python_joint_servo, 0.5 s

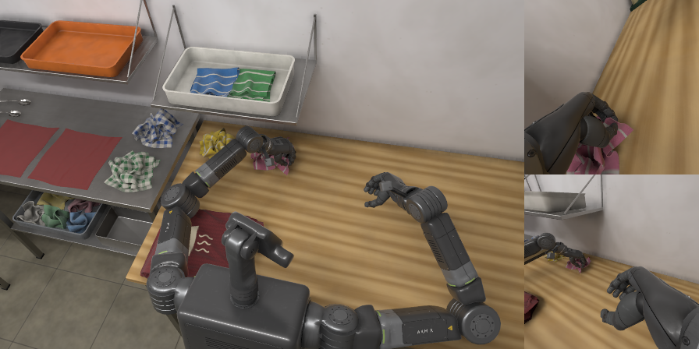R joints 80 70 -26 116 99 -79 51, 466 -242 247, -1 58 -82, 99 10 6, 32, tips 15 23 124, 21 70 125, 4 70 125, -13 70 122, -28 73 109. L joints 91 22 -63 66 75 -64 -11, 703 72 42, 7 -3 -100, -68 73 -7, 0, tips 16 -46 121, 21 -60 125, 4 -58 124, -13 -56 122, -28 -58 110. Torso joints 137. Base. Camera -298 -257 1293, 58 25 -78, 27 -96 -10
right.servo_j([1.403, 1.220, -0.446, 2.033, 1.726, -1.381, 0.889])
right.gripper.move(0.032)
right.move_thumb(0.015, 0.023, 0.124)
right.move_index(0.021, 0.070, 0.125)
right.move_middle(0.004, 0.070, 0.125)
right.move_ring(-0.013, 0.070, 0.122)
right.move_little(-0.028, 0.073, 0.109)
left.servo_j([1.588, 0.389, -1.098, 1.144, 1.303, -1.111, -0.186])
left.gripper.move(0.000)
left.move_thumb(0.016, -0.046, 0.121)
left.move_index(0.021, -0.060, 0.125)
left.move_middle(0.004, -0.058, 0.124)
left.move_ring(-0.013, -0.056, 0.122)
left.move_little(-0.028, -0.058, 0.110)
torso.move(0.137)
base.move(0.000, 0.000, 0.000)

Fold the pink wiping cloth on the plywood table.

right.servo_j([1.405, 1.220, -0.446, 2.033, 1.726, -1.382, 0.890])
right.gripper.move(0.031)
right.move_thumb(0.015, 0.024, 0.124)
left.servo_j([1.623, 0.438, -1.123, 1.292, 1.301, -1.151, -0.062])
left.move_thumb(0.017, -0.057, 0.117)
left.move_index(0.021, -0.050, 0.122)
left.move_middle(0.004, -0.055, 0.123)
